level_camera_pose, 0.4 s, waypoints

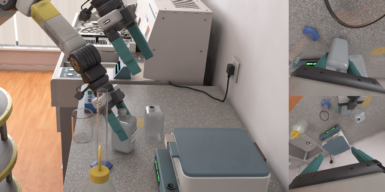R 12 327 891, 55 82 -15, 27 0 96, 110. L -18 605 1004, 53 82 -21, 37 0 93, 59. Camera 672, 2 43 90, 100 -6 0
R503582473555582485527500596110 L495651501553582479537500593059

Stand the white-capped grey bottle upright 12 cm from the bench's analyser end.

L495642501553582479537500593054
